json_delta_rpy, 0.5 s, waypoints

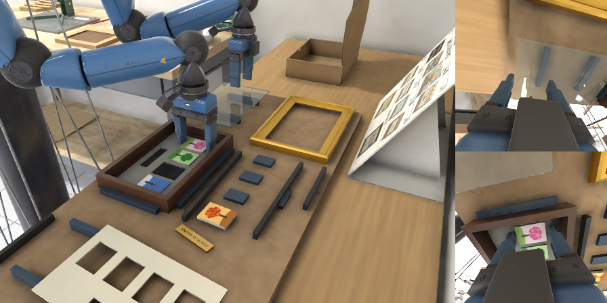R 452 83 39, 0 -2 -100, 100 0 0, 69. L 422 390 78, 0 -8 -100, 0 -100 8, 69. Base. Camera 885 -563 515, -40 74 -55, 88 47 -2

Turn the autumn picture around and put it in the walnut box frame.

{"right": {"position": {"x": 0.2, "y": -0.6, "z": 18.8}}, "left": {"position": {"x": -0.2, "y": -0.1, "z": 0.2}}}
